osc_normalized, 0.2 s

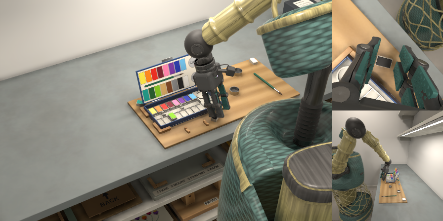R 506 24 819, -23 -25 -94, -73 69 0, 34. Camera -638 466 1827, 75 -18 -64, -23 -97 -1

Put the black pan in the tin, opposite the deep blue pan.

[0.001, 0.000, -0.059, 0.000, 0.000, 0.000, 0.39]
